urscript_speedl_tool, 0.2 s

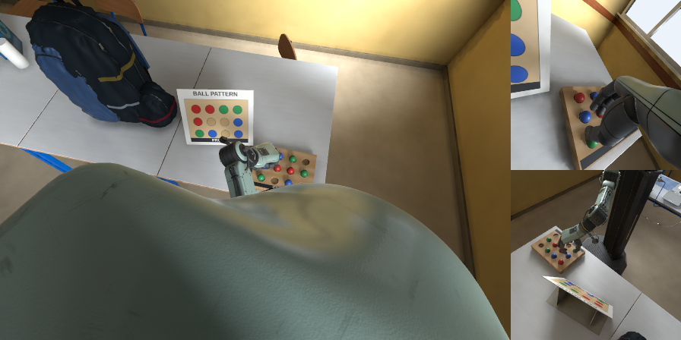R 29 877 423, 0 100 0, 85 0 53, 36, tips 20 29 148, 31 83 150, 8 84 150, -14 49 79. Camera 1717, 0 91 41, 100 0 0

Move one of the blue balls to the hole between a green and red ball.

speedl(in_tool([0.045, 0.043, 0.010, 0.00, 0.00, 0.00]), a=5)
rq_move(174)
set_thumb([0.000, 0.000, 0.000])
set_index([0.000, 0.000, 0.000])
set_middle([0.000, 0.000, 0.000])
set_ring([0.000, 0.000, 0.000])
